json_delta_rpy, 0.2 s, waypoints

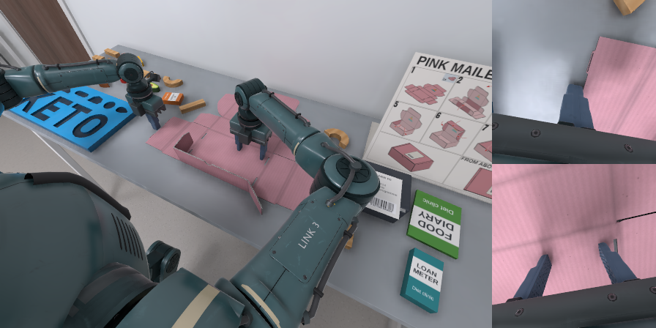R 519 -56 775, 1 0 -100, -2 -100 0, 69. L 474 290 774, -1 0 -100, -1 -100 0, 0. Base. Camera 114 -257 1303, 53 29 -80, 46 -89 -1

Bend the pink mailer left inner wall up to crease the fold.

{"right": {"position": {"x": -2.8, "y": -1.5, "z": -17.9}, "rotation": {"roll": -1.0, "pitch": 0.7, "yaw": 0.3}, "grip": 0.64}, "left": {"position": {"x": 1.4, "y": 0.1, "z": -4.0}, "rotation": {"roll": 0.1, "pitch": 0.2, "yaw": 0.0}}}
